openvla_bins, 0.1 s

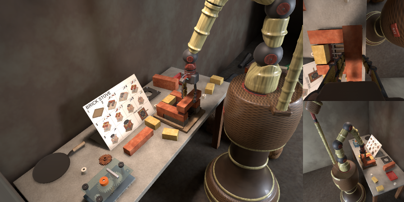R 232 -18 1304, 9 80 59, 78 31 -54, 54. Base. Camera 949, -9 -80 -59

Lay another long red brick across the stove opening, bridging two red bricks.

128 129 129 128 128 128 78 128 128 128
